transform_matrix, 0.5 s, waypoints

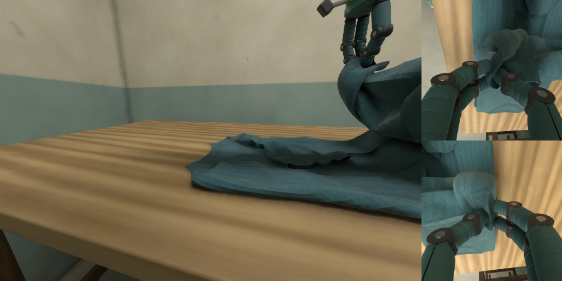R 526 -328 204, 4 -20 -98, 97 -24 9, 1, tips 0 -11 147, 12 7 148, -12 8 148. L 309 -271 203, 5 -18 -98, 97 -24 10, 0, tips 0 9 147, 12 -7 148, -12 -6 148. Base. Head 0 15. Camera 181 0 115, 97 0 -26, 0 -100 0
right matrix: 0.248 0.968 0.041 0.526 0.951 -0.235 -0.201 -0.328 -0.185 0.089 -0.979 0.204; gripper: 0.001; thumb: 0.000 -0.011 0.147; index: 0.012 0.007 0.148; middle: -0.012 0.008 0.148
left matrix: 0.249 0.967 0.055 0.309 0.955 -0.236 -0.178 -0.271 -0.159 0.097 -0.982 0.203; gripper: 0.000; thumb: 0.000 0.009 0.147; index: 0.012 -0.007 0.148; middle: -0.012 -0.006 0.148
base: 0.000 0.000 0.000
head: 0.000 0.261

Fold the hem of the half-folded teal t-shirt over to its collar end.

right matrix: 0.248 0.968 0.041 0.526 0.951 -0.236 -0.201 -0.328 -0.185 0.089 -0.979 0.204; gripper: 0.000; thumb: 0.000 0.006 0.139; index: 0.012 -0.005 0.142; middle: -0.012 -0.005 0.142
left matrix: 0.249 0.967 0.055 0.309 0.955 -0.236 -0.178 -0.271 -0.159 0.097 -0.983 0.203; thumb: 0.000 -0.008 0.139; index: 0.012 0.006 0.142; middle: -0.012 0.007 0.142
base: 0.019 0.069 -0.002
